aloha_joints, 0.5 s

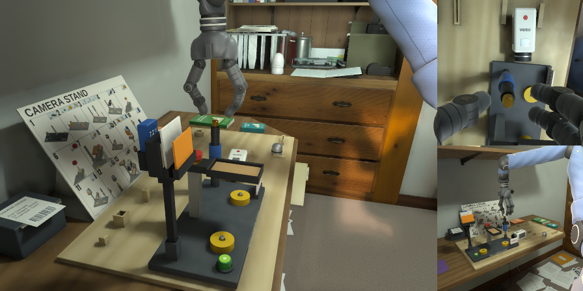R joints 7 137 -7 111 -73 46 -21, 495 -636 244, -3 4 -100, -67 74 5, 45, tips 0 -34 176, 15 33 178, -15 34 178. Torso joints 413. Base. Camera 913 -4 461, -51 -77 -39, -83 56 0
[0.122, 2.393, -0.128, 1.929, -1.268, 0.810, -0.369, 0.30, 0.000, -0.034, 0.176, 0.015, 0.033, 0.178, -0.015, 0.034, 0.178, 0.413, 0.000, 0.000, 0.000]

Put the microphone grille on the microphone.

[0.366, 2.379, -0.362, 2.078, -1.275, 0.731, -0.542, 0.30, 0.000, -0.035, 0.176, 0.015, 0.034, 0.178, -0.015, 0.034, 0.178, 0.413, 0.000, 0.000, 0.000]
